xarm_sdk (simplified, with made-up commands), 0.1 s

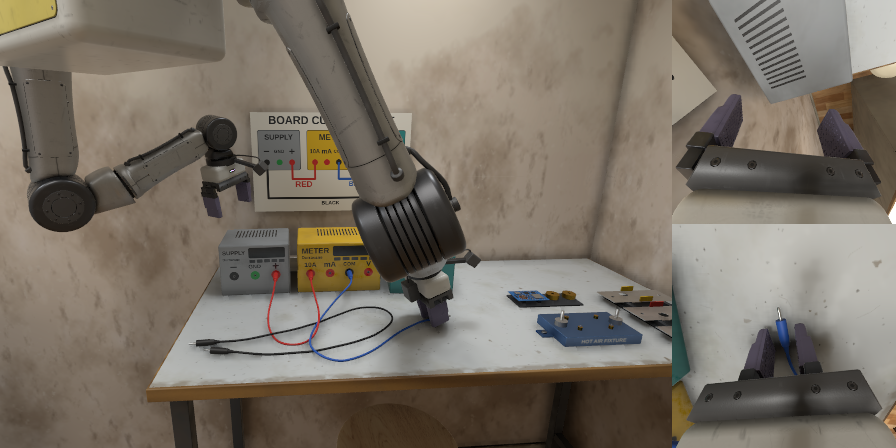R 450 -305 17, 24 -18 -95, -61 -79 -1, 28. L 351 187 204, 18 5 -98, -98 -10 -18, 94. Base. Camera -263 -553 402, 79 55 -26, 57 -82 0
right.set_servo_cartesian([450.2, -305.1, 17.3, -179.7, -17.6, -37.6])
right.set_gripper_position(251)
left.set_servo_cartesian([351.3, 186.6, 203.7, -169.4, 1.5, -83.9])
left.set_gripper_position(850)
base.move(0.0, 0.0, 0.0)

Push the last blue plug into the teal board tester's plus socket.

right.set_servo_cartesian([450.2, -306.1, 17.3, -179.7, -17.6, -37.6])
right.set_gripper_position(0)
left.set_servo_cartesian([351.5, 186.5, 203.8, -169.3, 1.4, -83.9])
